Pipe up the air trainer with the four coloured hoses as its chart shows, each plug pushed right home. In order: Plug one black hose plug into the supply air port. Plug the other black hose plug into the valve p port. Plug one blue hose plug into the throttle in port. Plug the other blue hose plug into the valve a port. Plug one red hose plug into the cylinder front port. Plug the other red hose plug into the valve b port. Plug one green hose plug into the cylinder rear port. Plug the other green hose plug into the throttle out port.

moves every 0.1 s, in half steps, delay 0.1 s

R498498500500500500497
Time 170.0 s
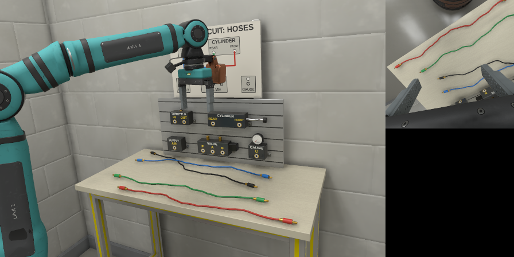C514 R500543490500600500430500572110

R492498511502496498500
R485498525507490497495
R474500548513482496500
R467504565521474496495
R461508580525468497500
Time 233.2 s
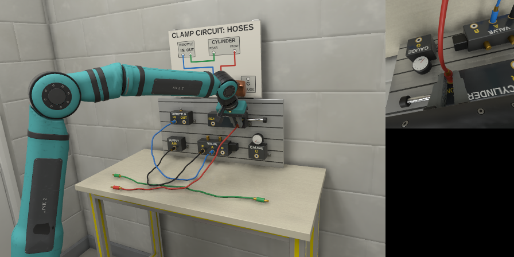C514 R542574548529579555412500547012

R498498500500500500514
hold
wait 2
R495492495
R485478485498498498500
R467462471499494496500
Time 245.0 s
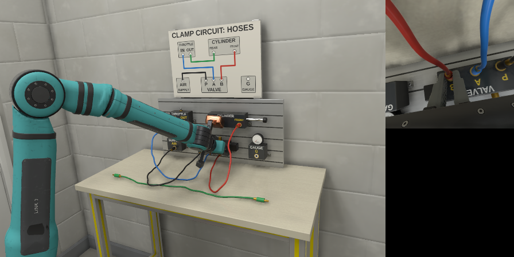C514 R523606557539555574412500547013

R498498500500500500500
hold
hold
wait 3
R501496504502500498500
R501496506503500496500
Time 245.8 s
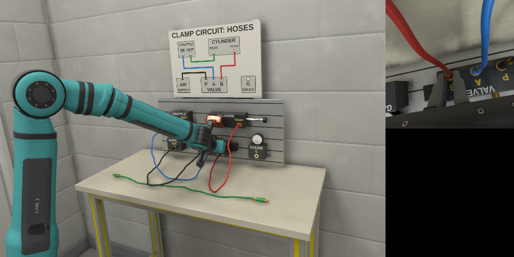C514 R523606557539555573412500547013

R500496502
R496496497
R497496495502500498500
hold
hold
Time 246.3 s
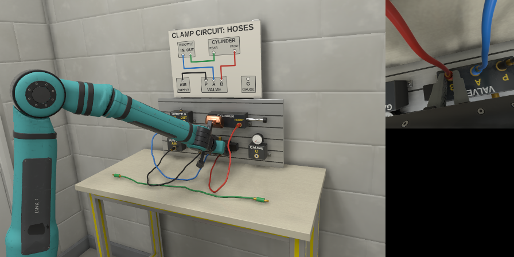C514 R523606557540554574412501547013

hold
R496496497500500500514
hold
hold
hold
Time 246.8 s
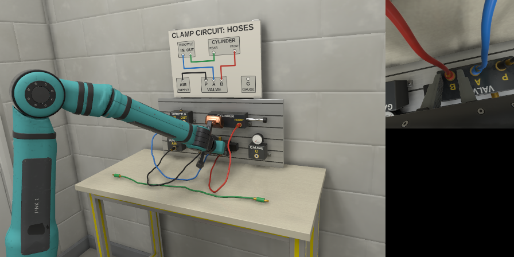C514 R523606557540554574412501547027

R496486497
R497464495502502498500
R494430489506504501500
R493402484507506505500
R494384478508508510500
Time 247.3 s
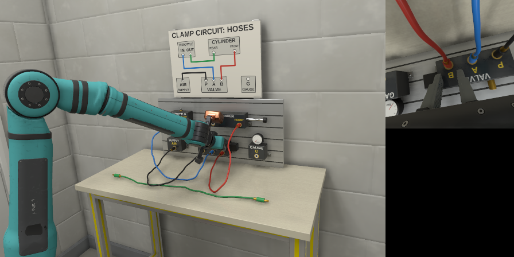C514 R522596556541552575413498549027

R495376473505512513500
R498378467503516515500
R500378459501518515500
R504386450501522515500
R509392436501528515500
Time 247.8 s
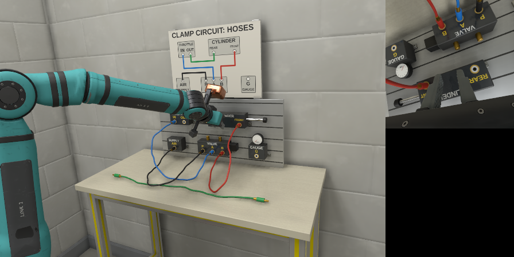C514 R522571549543554572419488558027

R516410422499534514500
R523434407497538516500
R528464400494540517500
R530492400494540517500
R529514404493540517500
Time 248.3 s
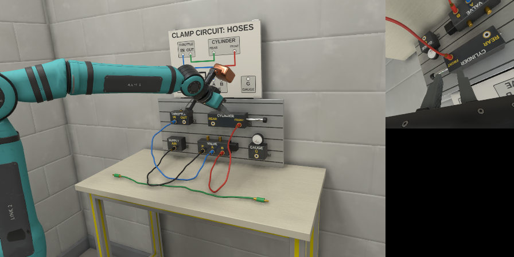C514 R527555529554562557440480578027

R528532412493540517500
R527542416490540518500
R526550422491542516500
R524554423491542516500
R523558427489542514500
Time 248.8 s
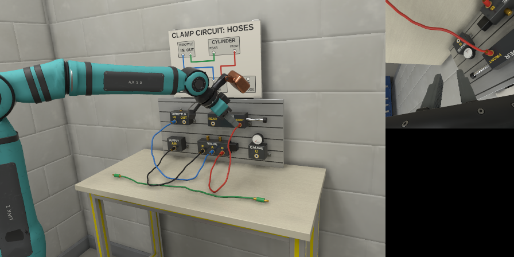C514 R534563509559572535471478593027

R522562429489542514500
R522566431487542512500
R520568433488542510500
R519570435487542505500
R519574436487542504500
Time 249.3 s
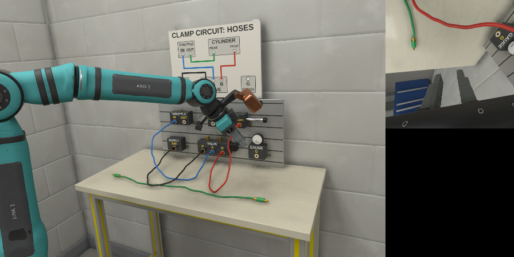C514 R539577493559580509505485599027

R518578438485542503500
R516580442485542501500
R515588446484542499500
R511584457484536497500
R506574471486528497500
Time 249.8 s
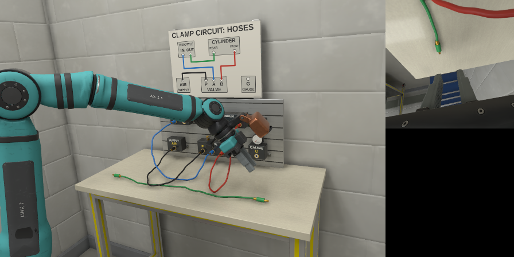C514 R544596479557580481538495592027

R501554484490516498500
hold
hold
hold
hold
hold
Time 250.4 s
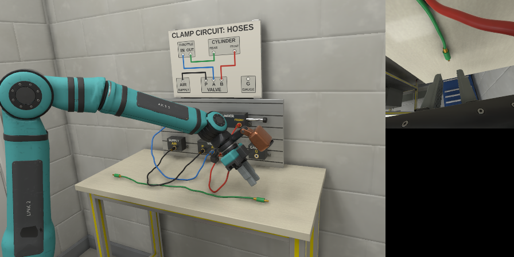C514 R545605476556578471546499589027

R505524495
R512548492498502500500
R516566491
R514562493
R507548493
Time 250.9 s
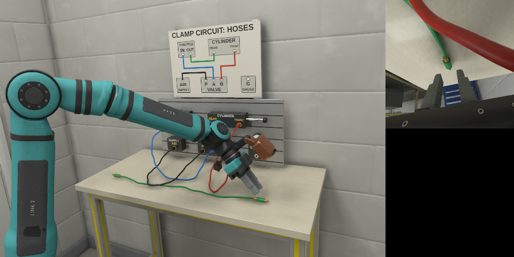C514 R547615475556577470547500588027

R503534495
R500516498
hold
hold
R498498502500500500474
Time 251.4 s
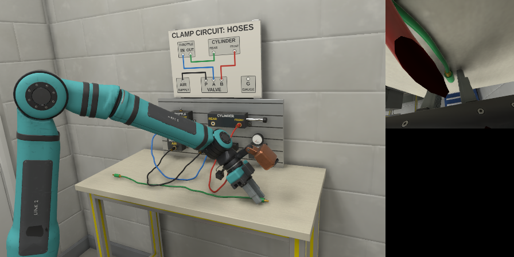C514 R548620474556577470547500588026

hold
hold
hold
R498494498
R498474500502498498500
R498448502503496496500
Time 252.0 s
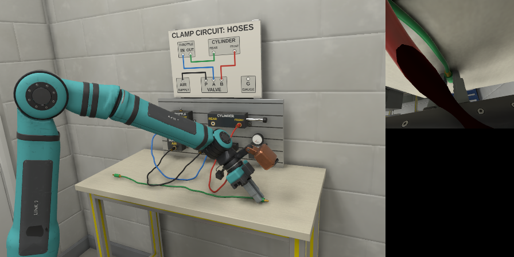C514 R548620474556577470547500588012

R497412504505490495500
R496386507505484497500
R496370509505478497500
R495368513505474497500
R493368517505472497500
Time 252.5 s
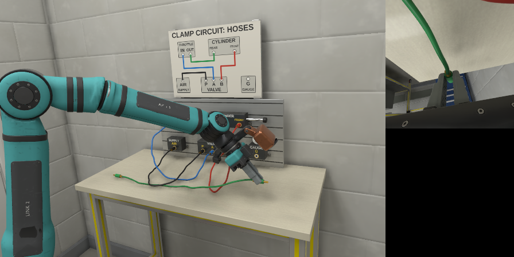C514 R548600476560577478539497592012

R490368520505470495500
R487370526504468493500
R483372533504466493500
R477376542502464492500
R469382553502462492500
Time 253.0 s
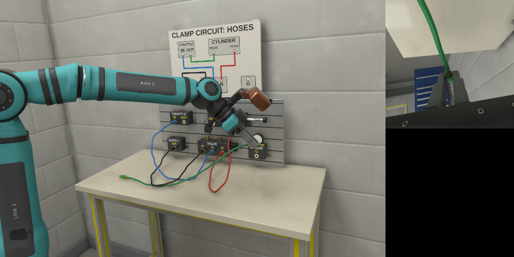C514 R546571481566575495515493599012

R460396567500458492500
R451414580500456492500
R443444591499454496500
R440470596498454498500
R437496600496454501500
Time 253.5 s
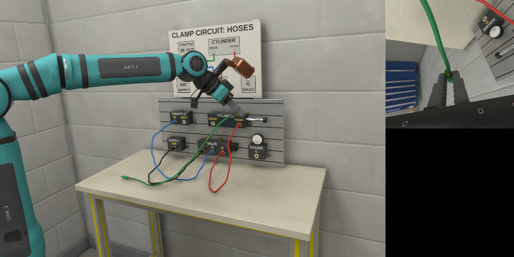C514 R537549497568571517482494598012

R440516598493454503500
R441532598493456505500
R442542596495456505500
R444550595495454505500
R446556595495454505500
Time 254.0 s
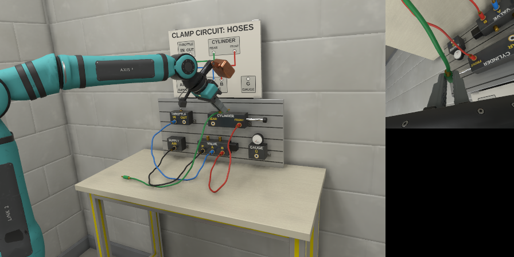C514 R522554522556574537446499584012

R450562596495454505500
R454564597495454505500
R461566600495454503500
R471566602497456504500
R484554591500466502500
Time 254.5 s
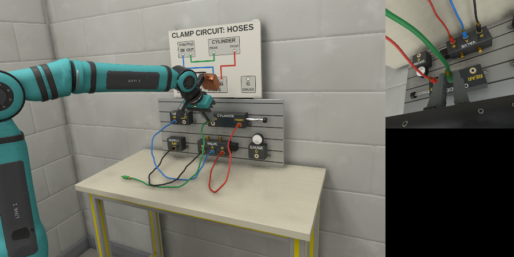C514 R513566542540577550421501562012

R498538571500478502500
R502518539
R501506516
R498500502502498500500
hold
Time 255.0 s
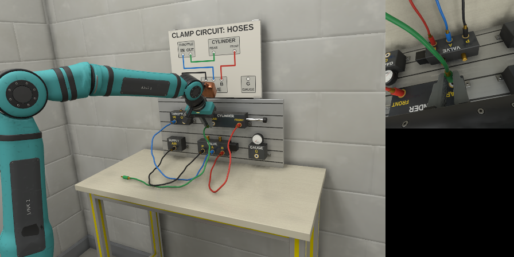C514 R512574556530578555412500548012

hold
hold
hold
hold
hold
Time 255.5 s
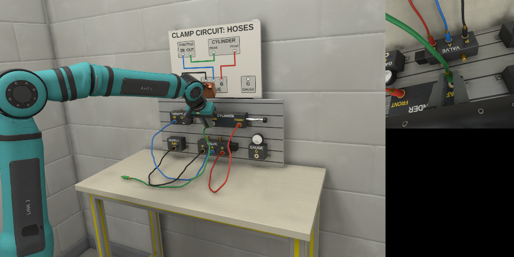C514 R512574556530578556412500547012

hold
hold
R500498500
R502498502498500502500
R505498507
R506498509
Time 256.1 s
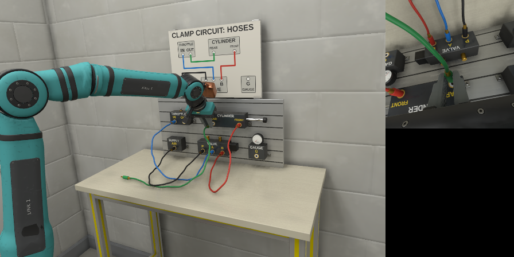C514 R512574557529578555412500547012

R504498509
R504496509
R504496509
R504498511
R504498511
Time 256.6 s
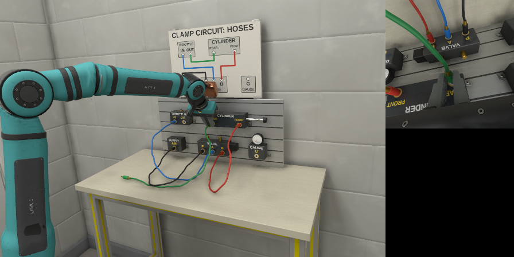C514 R514574559529578555412500547013

R506498511
R506500511
R507500514
R508498512
R509498516
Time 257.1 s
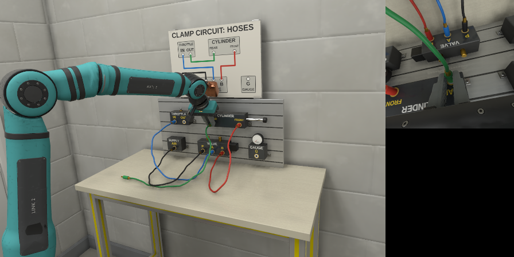C514 R515574561528579554412500547012

R509500516
R507500514
hold
hold
R503500505
R500500500
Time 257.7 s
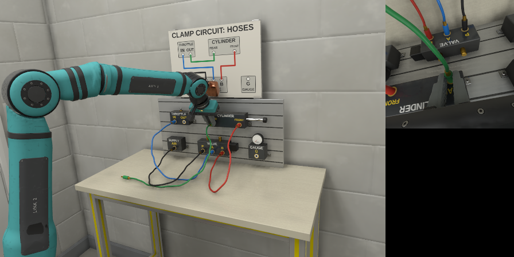C514 R515574562528579554412500547012

R499500496
R497500493
hold
hold
hold
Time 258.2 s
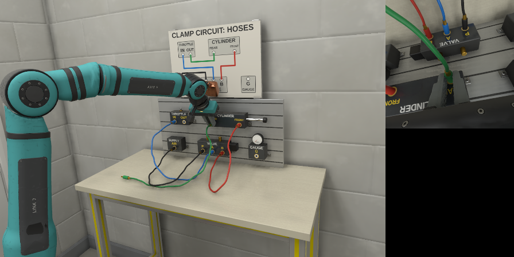C514 R515574562529578555412500547012

R498496498500500500500
hold
hold
hold
R498498498
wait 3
R498498498500500500514
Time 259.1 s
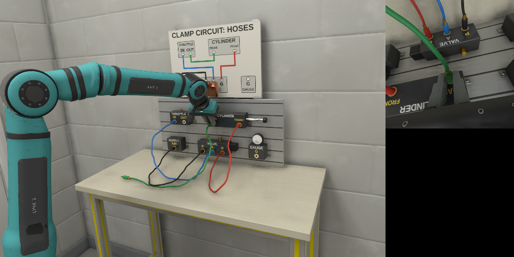C514 R515574562529578556412500547012

hold
hold
hold
R496492497
R492474488500500498500
R482452480499496494500
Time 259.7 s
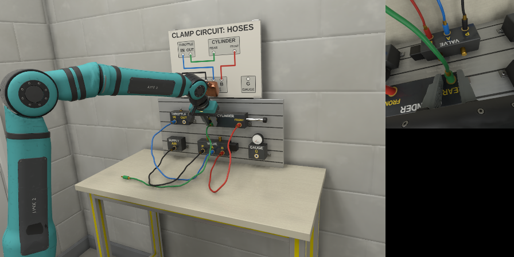C514 R515573562529578555412500547026

R459430469500484488500
R438422463497472485500
R416432461495464485500
R401452464492460488500
R392476470492458490500
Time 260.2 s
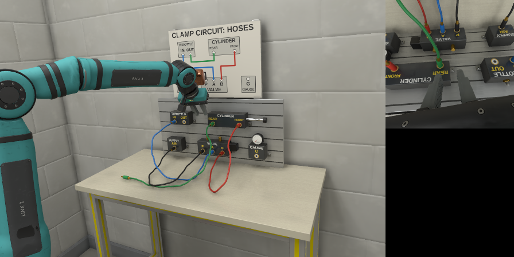C514 R500559554525577559404511527026

R389494472491458494500
R389508476493458496500
R390518478493458496500
R392526480493456496500
R396530479492456498500
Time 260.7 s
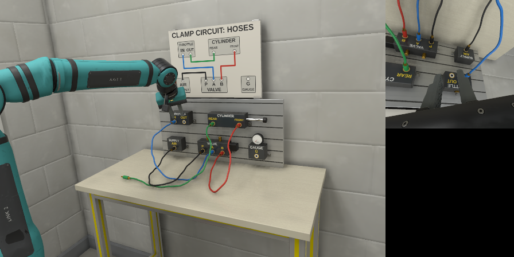C514 R478560549511579560401516497026

R398536481492456500500
R400540482494458501500
R404544483493456503500
R405546483495456503500
R409552484495456505500
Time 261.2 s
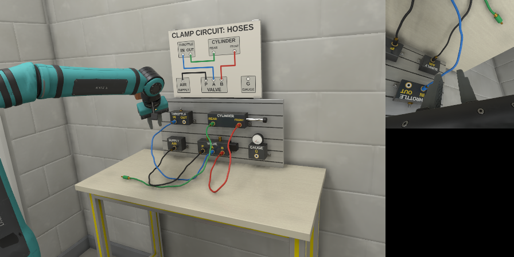C514 R453570545489582556410516459026

R411556484495456505500
R413560485495456507500
R418564483496458509500
R424570485498458512500
R431578486497458514500
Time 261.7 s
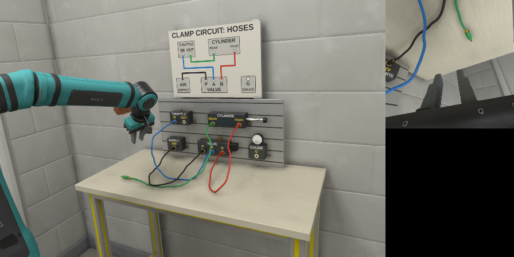C514 R435582542470583547426511434026

R442586486497458516500
R451590488494462519500
R467580491494470517500
R481564494495480515500
R491536494
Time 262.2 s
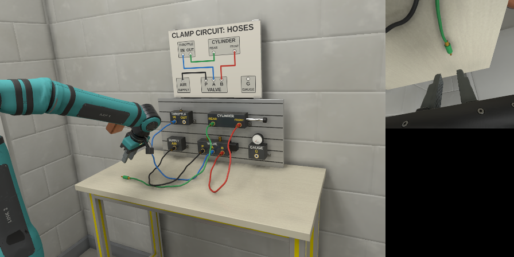C514 R424601540449579533447502415026

hold
R498500498
hold
hold
hold
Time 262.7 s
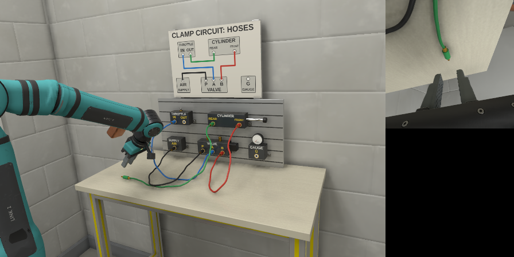C514 R423605539446578531450499414026

R498502500
R493522503500498500500
R487546505
R484562507
R487562505502500500500
R491550502
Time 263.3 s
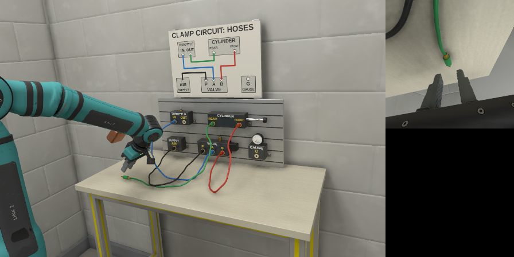C514 R422612540445578531450499413026

R496536501
R498518500
hold
hold
R498496498500500500474
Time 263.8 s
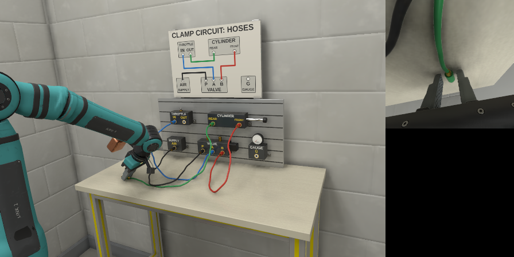C514 R421620541445577531451500413026

hold
hold
hold
R498496500
R498476500503502496500
R498452498504506491500
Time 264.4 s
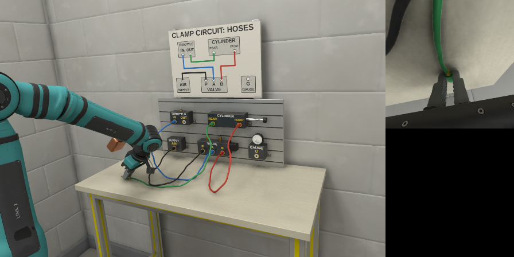C514 R421619541445577531450500413013

R498424491503516484500
R496408487502526480500
R496404481502536480500
R501408476502540482500
R515418476503542486500
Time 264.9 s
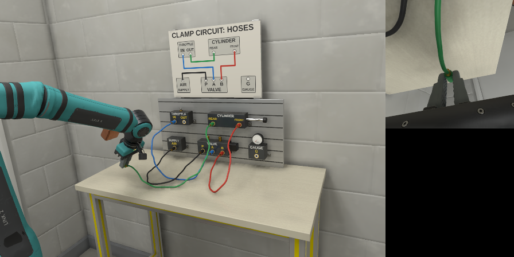C514 R420604539459583539439507421013

R531424486502542488500
R546430497504542491500
R556434507504542493500
R562440515503542496500
R565444521503544496500
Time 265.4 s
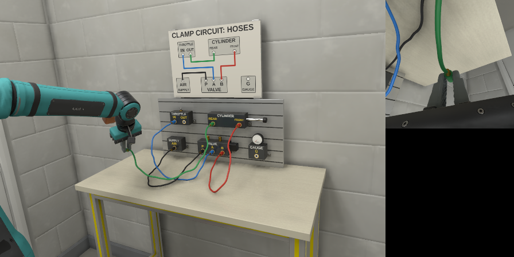C514 R428586537482584551417515446013

R568448526504544499500
R567448530504544499500
R571452535506542501500
R572456539506542501500
R575460542508542502500
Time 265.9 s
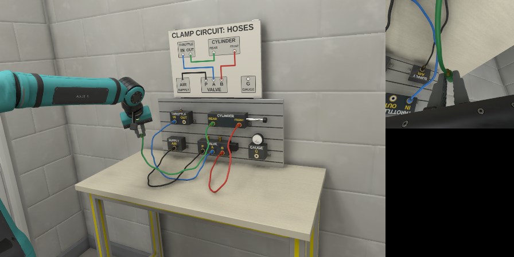C514 R444574543501583556404515478013

R574462546510544502500
R576470550509544504500
R576476556511542506500
R578486560511542506500
R574498566511540508500
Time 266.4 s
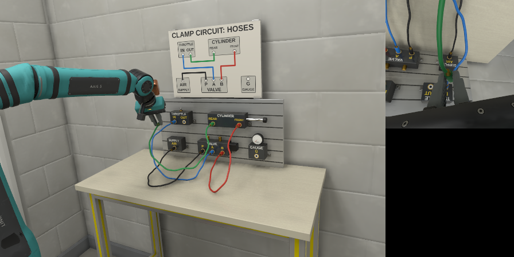C514 R463567556518579558402511517013

R570514569510540510500
R563528572510538510500
R551536563506530509500
R533534547503518507500
R517522526501508504500
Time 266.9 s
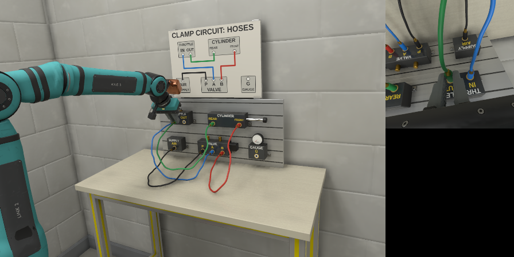C514 R477571570528578556410502543013

hold
hold
hold
hold
hold
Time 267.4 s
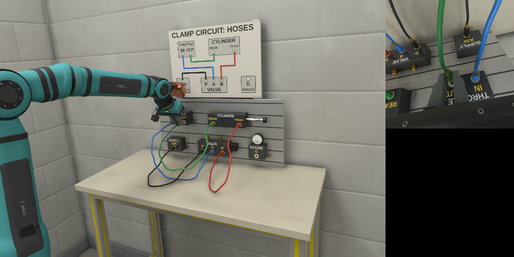C514 R480574573529578556411500546013

hold
R502498500500502500500
R505498505
R507498507
R506498509500502500500
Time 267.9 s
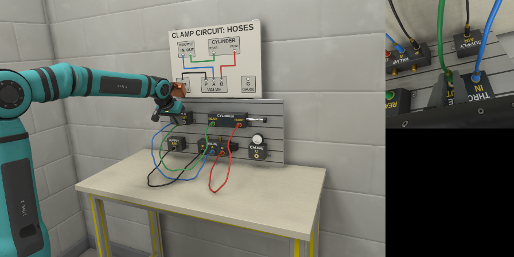C514 R480574574529578556412500547013

R506498509
R504498509
R504498509
R504496509
R506498511
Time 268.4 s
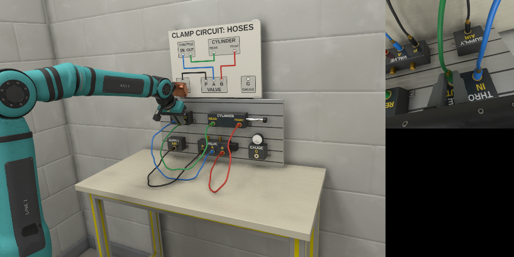C514 R482574576530578555412500548013

R508500512
R507500514
R507500514
R509500514
R509500516
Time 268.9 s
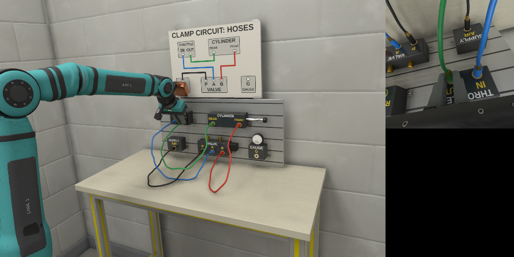C514 R483574578529578555412499548013

R509500516
hold
hold
R503500505
R500500500
R499500496
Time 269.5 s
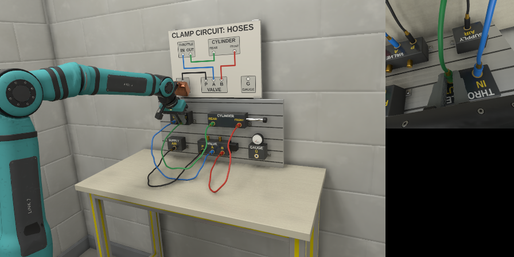C514 R483574579529579555412499547013

R497500493
hold
hold
R497498495498500500500
hold
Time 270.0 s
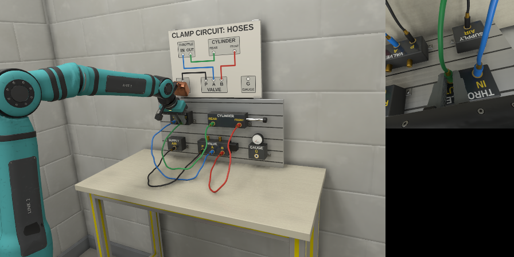C514 R483574579530577556412500548013

hold
R498496498500500500500
hold
hold
hold
R498498498
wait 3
R498498498500500500514
